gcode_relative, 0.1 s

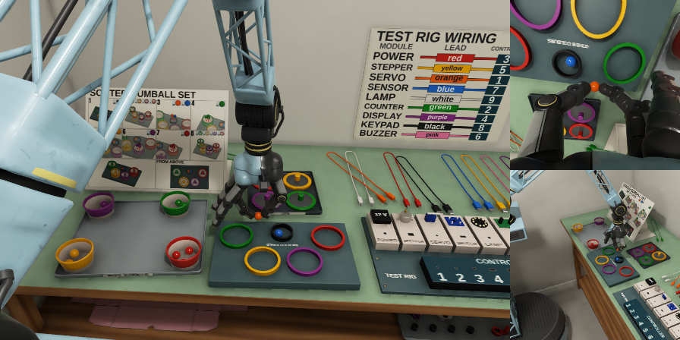R 695 -190 77, 1 -1 -100, -15 99 -1, 12, tips 0 -19 175, 30 103 173, 0 17 178, -30 105 172. Camera -47 -240 679, 84 7 -54, 9 -100 1

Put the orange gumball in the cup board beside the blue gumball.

G91 G1 X-3.7 Y-16.3 Z0.5 A0.0 B0.3 C-1.9 S0.0
